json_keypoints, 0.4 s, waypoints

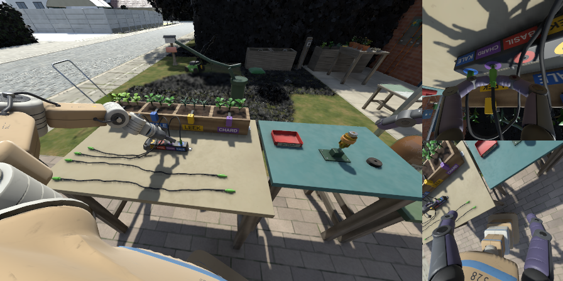R 359 -178 1218, 37 24 -90, -13 -94 -31, 126, tips 0 -74 146, 0 74 147. L 483 494 862, 61 -6 -79, 6 100 -3, 8, tips 0 13 130, 0 -11 131. Base. Head 29 42. Camera 95 41 1359, 65 35 -67, 48 -88 0
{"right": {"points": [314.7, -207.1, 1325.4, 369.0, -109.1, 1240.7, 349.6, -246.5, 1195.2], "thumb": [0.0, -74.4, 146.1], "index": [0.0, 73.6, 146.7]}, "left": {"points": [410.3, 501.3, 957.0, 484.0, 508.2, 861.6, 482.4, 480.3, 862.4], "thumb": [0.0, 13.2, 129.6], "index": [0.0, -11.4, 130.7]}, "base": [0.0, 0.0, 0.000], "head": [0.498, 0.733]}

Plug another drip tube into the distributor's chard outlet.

{"right": {"points": [314.5, -206.9, 1325.5, 368.9, -108.7, 1241.0, 349.6, -246.2, 1195.3]}, "left": {"points": [409.9, 500.2, 948.6, 482.9, 503.9, 852.9, 481.7, 484.0, 853.3], "thumb": [0.0, -9.2, 112.1], "index": [0.0, 22.6, 98.7]}, "base": [0.1, -0.1, 0.000]}
